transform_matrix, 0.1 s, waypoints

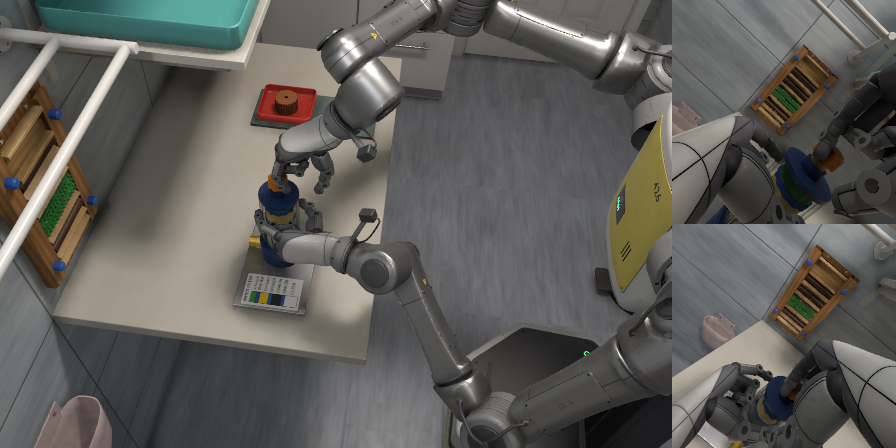R 685 56 227, 0 0 -100, 99 17 0, 24, tips 14 21 134, 17 76 135, 7 47 80, -11 44 72. L 724 57 159, 56 -80 -20, -82 -57 1, 45, tips 12 -9 134, 17 -91 135, 7 -49 67, -11 -47 60. Camera 500 747 1033, 11 -61 -79, -98 -21 3
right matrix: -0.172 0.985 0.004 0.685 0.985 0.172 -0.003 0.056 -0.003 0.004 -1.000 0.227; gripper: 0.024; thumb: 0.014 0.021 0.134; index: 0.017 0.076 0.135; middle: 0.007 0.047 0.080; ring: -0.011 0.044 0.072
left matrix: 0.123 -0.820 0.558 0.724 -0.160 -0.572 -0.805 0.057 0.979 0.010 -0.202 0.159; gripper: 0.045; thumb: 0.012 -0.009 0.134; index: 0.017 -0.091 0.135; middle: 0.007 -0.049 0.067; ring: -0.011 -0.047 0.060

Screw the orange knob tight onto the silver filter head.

right matrix: -0.175 0.984 0.000 0.705 0.984 0.175 0.005 0.062 0.005 0.001 -1.000 0.225; gripper: 0.027; index: 0.017 0.081 0.135; middle: 0.006 0.047 0.080
left matrix: 0.114 -0.819 0.562 0.724 -0.167 -0.573 -0.802 0.059 0.979 -0.003 -0.202 0.158; gripper: 0.030; thumb: 0.011 -0.030 0.132; index: 0.018 -0.072 0.134; middle: 0.007 -0.048 0.068
